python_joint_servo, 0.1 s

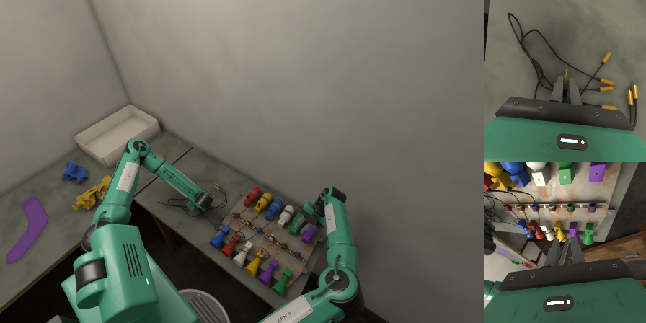R joints 106 21 -124 60 -37 94 15, 660 -168 195, -49 21 -85, 14 -94 -32, 22. L joints 93 48 -127 118 62 -96 -16, 472 368 21, 5 62 -78, 100 -6 2, 10. Torso joints 629. Base. Camera 154 -285 1145, 48 44 -76, 69 -73 1
right.servo_j([1.845, 0.374, -2.163, 1.050, -0.646, 1.636, 0.259])
right.gripper.move(0.022)
left.servo_j([1.632, 0.836, -2.208, 2.063, 1.076, -1.671, -0.281])
left.gripper.move(0.010)
torso.move(0.629)
base.move(0.000, 0.000, 0.000)

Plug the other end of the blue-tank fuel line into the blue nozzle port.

left.servo_j([1.661, 0.850, -2.142, 2.155, 1.081, -1.736, -0.010])
left.gripper.move(0.000)
